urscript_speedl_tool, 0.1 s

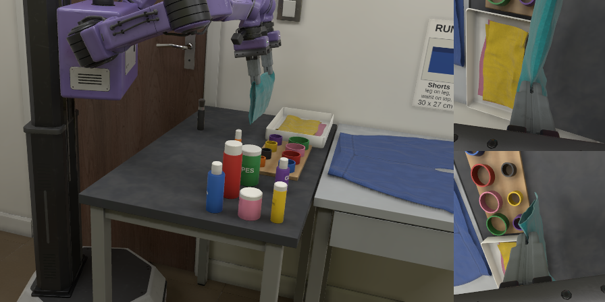R 105 307 1465, 20 98 -6, -94 21 28, 2. L 156 308 1631, 20 98 -7, -94 21 28, 2. Base. Camera 517, 2 34 94, 100 -7 0

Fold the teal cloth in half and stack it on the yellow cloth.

speedl(in_tool([-0.092, -0.103, 0.051, 0.26, -0.01, 0.02]), a=5) # right
rq_move(252) # right
speedl(in_tool([-0.100, -0.101, 0.056, 0.31, 0.07, -0.01]), a=5) # left
rq_move(255) # left
set_base([0.000, 0.000, 0.00])
